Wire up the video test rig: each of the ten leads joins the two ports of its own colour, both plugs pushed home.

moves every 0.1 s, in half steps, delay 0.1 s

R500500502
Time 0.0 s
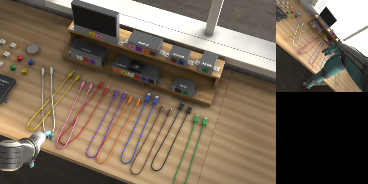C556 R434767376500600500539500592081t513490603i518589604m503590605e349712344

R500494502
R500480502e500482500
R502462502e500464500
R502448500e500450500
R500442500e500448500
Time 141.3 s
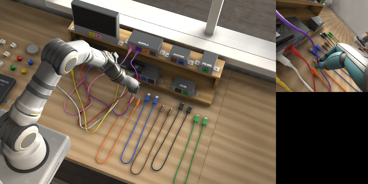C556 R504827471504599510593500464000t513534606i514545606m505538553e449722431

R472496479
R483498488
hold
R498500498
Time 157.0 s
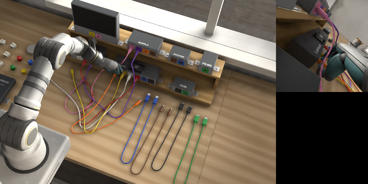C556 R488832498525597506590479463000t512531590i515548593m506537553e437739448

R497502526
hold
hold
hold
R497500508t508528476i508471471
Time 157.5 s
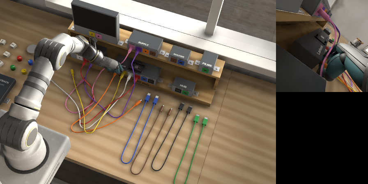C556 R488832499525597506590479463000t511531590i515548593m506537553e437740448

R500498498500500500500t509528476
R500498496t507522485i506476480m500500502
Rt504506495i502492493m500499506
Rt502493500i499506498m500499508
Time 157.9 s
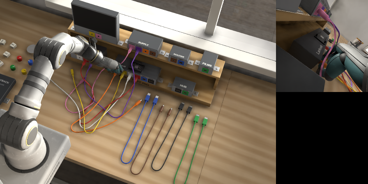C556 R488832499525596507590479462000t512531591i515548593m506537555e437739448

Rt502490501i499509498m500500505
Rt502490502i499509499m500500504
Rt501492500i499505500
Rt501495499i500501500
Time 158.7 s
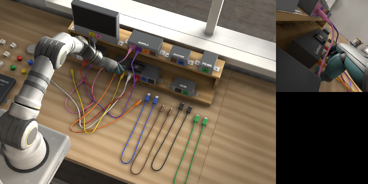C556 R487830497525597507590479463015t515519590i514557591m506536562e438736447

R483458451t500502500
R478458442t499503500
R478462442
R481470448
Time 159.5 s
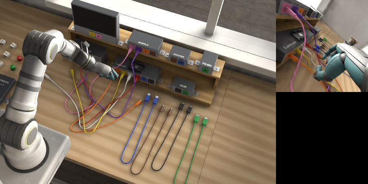C556 R481820482525597507590479463012t514522590i514557591m506536562e434720438

hold
R497484490
R493464475500500502500
R487442453502500504500
R485430435505502506500
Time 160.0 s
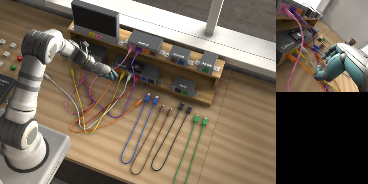C556 R481818481525597507590479463012t514522590i514557591m506536562e433718436

R484426423505504508500
R484430421505504510500
R487444433503502510500
R491460451503502508500
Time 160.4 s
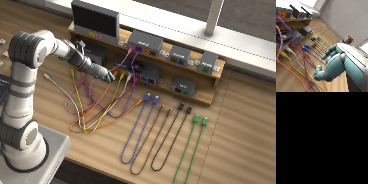C556 R477804467520597510591485461012t514522590i514557591m506536562e428703418

R495478472
hold
hold
hold
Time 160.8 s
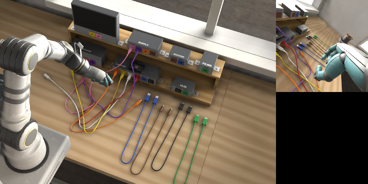C556 R476800462518598511591488460012t514522590i514557591m506536562e426701413

hold
hold
B501504500
B503514500
B505529500
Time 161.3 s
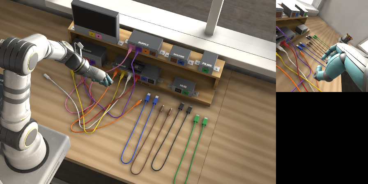C556 R476800462518598511591488460012t514522590i514557591m506536562e426701414

B508543500
B510553500
B510557500
B510557500
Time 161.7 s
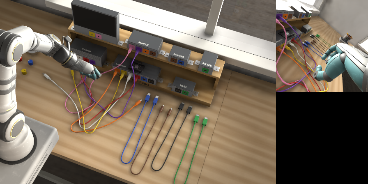C556 R462800471518598511591488460012t514522590i514557591m506536562e412701423

B509552500
B508542500
B505528499
B502512499
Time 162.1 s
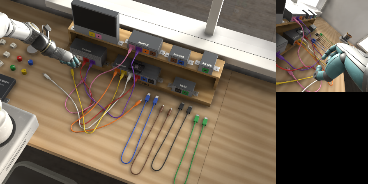C556 R443800484518598510591487460012t514522590i514557591m506536562e393701435

hold
hold
hold
hold
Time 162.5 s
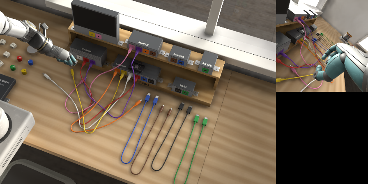C556 R441800485518598511591488460012t514522590i514557591m506536562e391701437

hold
hold
R502514504502504502500
R503530508504508504500
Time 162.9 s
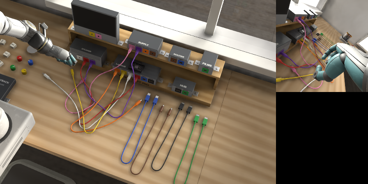C556 R441800485518598511591488459012t514522590i514557591m506536562e391701437

R505554514509514507500
R508572517511518507500
R508590517511522509500
R508598517511520507500
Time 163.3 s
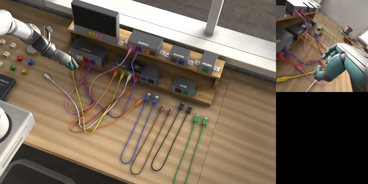C556 R442810487515598514587493451012t514522590i514557591m506536562e394705443

R505598514509516507500
R505590510506512503500
R503572506504506502500
R502552502
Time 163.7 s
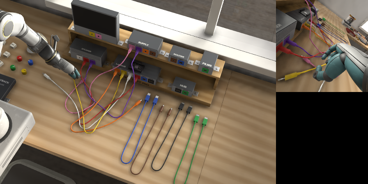C556 R443827490513598517582499442012t514522590i514557591m506536562e399714455

R500528500502500502500
hold
hold
hold
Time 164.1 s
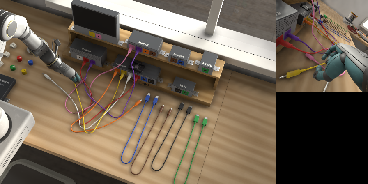C556 R443832490513597518581500442012t514522590i514557591m506536562e400719459

hold
R509514507500504500500
R516530515500506500500
R530534517500508500500
R538528514
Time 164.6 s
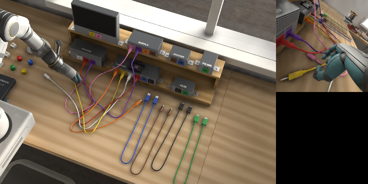C556 R445836492513598518580500440012t514522590i514557591m506536562e402723462

R543520512e527528507
R539518508
R529518505
R514520503t500501501
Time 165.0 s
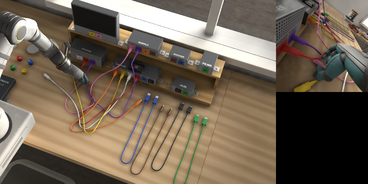C556 R451840494514598518579500439012t514522590i514556591m506536562e405727463

R504516500i500500501
hold
hold
hold
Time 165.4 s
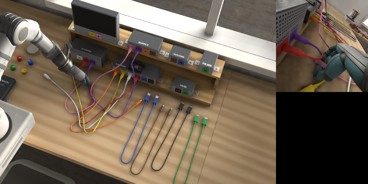C556 R452842494514597518579500439011t514523591i515556592m506536562e406729464

Rt500502499i500497500
Rt500504499i500495500
Rt500504500
Rt500503500i500495500
Rt500502500i500495500
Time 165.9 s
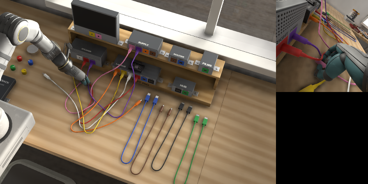C556 R452842494514597518579500439005t514526591i515551592m506536562e406729464

Rt500502500i501495500
Rt500502500i501494500
Rt501502499i501495498
Rt501511494i502488492m500500498
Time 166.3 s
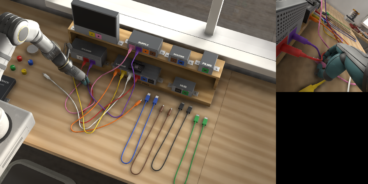C556 R452842494514597518579500439002t515527591i515548593m506536562e406729464

Rt502518490i504482487m500500497
Rt502519488i503481486
R502502500t503519489i502482487m500500497
R502504500m500500497
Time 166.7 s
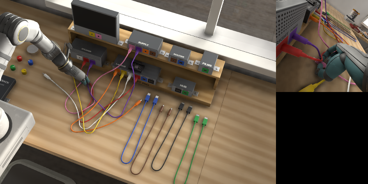C556 R452842494514597518579500439000t514529590i516546591m506536559e406729464

hold
Ri504482487m500500497
hold
hold
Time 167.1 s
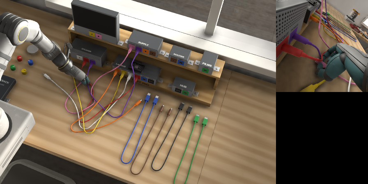C556 R452842494514597518579500439000t514529590i516546592m506536555e406730464

Rt503519488m500500498
hold
R498500498500494500500
R496498498500482500500m500501499
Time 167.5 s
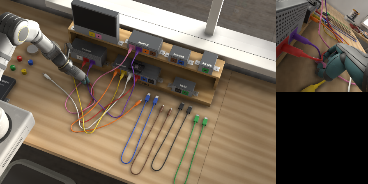C556 R452842494514597518580500440000t514529590i516546592m506536554e406729464

R492494499500468500500
R490490499500456500500
R490486499502454500500e483470488
R487492493498458502500e518476474
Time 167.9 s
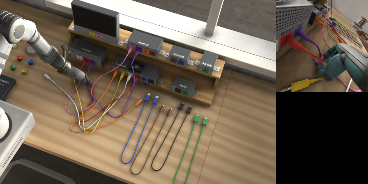C556 R451841494510597520590500456000t515529590i515547592m506537553e404727464

R487494495500466502500e567484449
R492492499500468500500e586492437
R494490503504466500500e574494438
R490488503504460500500e551494447
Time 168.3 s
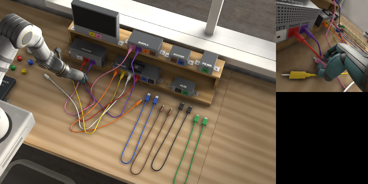C556 R449840493505598522597500477000t515529590i515547592m506537553e412723456

R488488501504458500500e537490452
R486484499504458500500e531488451
R488470497508466499500e528482441
R487454495514478499500e525476431
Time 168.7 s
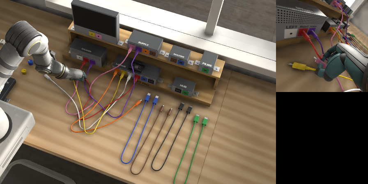C556 R446837493500597524600500503000t515529590i515547592m506537553e420722447

R496438496517496492500e519476432
R500432498519512488500e516480440
R504440500515518486500e512490455
R506454499511516489500e509496469
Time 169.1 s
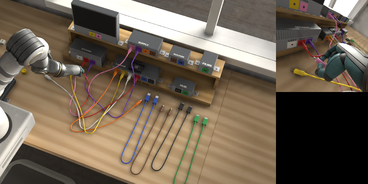C556 R445825493506593535600493502000t515529590i515547592m506537553e424717433

R504474502505510493500e507500485
hold
hold
hold
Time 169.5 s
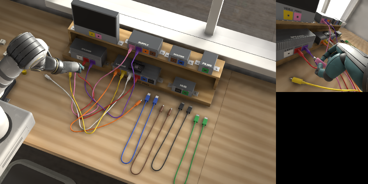C556 R446822493510592537599490498000t515529590i515547592m506537553e425717432

hold
hold
R511490507492504497500
R520478516485510491500
R527464527484520485500
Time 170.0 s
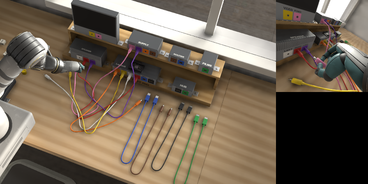C556 R447821493511593535599489497000t515529590i515547592m506537553e425717432

R529456533488530481500
R534452535488534477500
R534452537483532474500
R534454535481530472500
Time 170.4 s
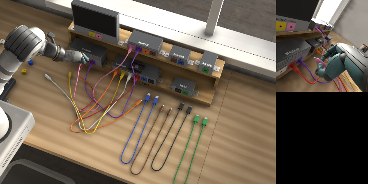C556 R453813499528593523595476481000t515529590i515546592m506537553e422717438

R534456535483528470500
R529470531485524473500
R523482528490518479500
R514494519495510488500
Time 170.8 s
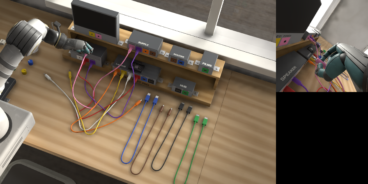C556 R459806505546589507585458469000t515529590i515546592m506537553e420722448

hold
hold
hold
R505506514500500500500
R513514529498502500500
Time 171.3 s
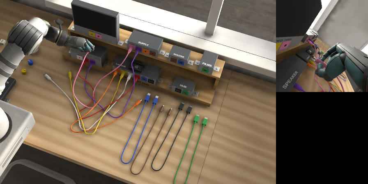C556 R461806506549587505583455467000t515529590i515546592m506537553e419726452

R516520543
R519520548496500500500
R519516546498500500500e503544526
R519510544
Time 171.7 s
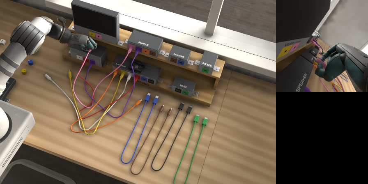C556 R463809513549587503583454467000t515529590i515546592m506537553e420731456

R516504537
R511500527
R506498516
hold
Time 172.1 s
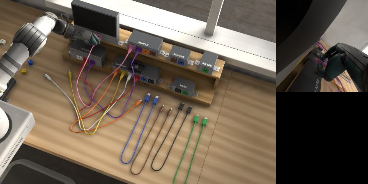C556 R466810520549587502583454467000t515529590i515546592m506537553e419737460

hold
hold
R505498508
R506498516
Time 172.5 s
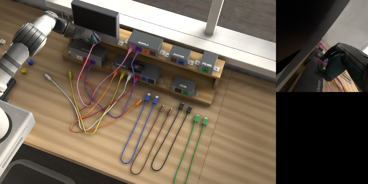C556 R466810521549587503583454467000t515529590i515546592m506537553e419738461

R506500520
R506500516
R505500514
R505500512
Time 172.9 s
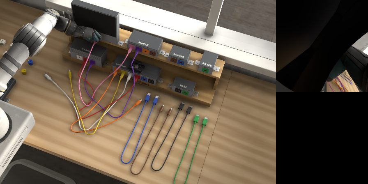C556 R467810524549587502583454467000t515529590i515546592m506537553e418740462

R503500510
hold
hold
hold
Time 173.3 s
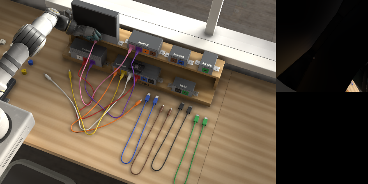C556 R468810525549587502583454467000t514529590i515547592m506537553e418741463

hold
R503500506
R501500508
R501500510
R501500508
hold
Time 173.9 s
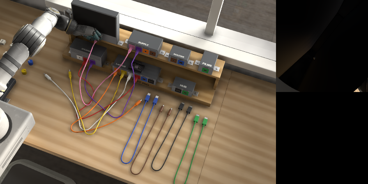C556 R468810525549587502583454467000t513529590i515547592m506537553e418742463

hold
R501502510t505523484i506477481
R499502514t505524483i506476480
R500502518i506476479
R498502522t506524483
R499504526
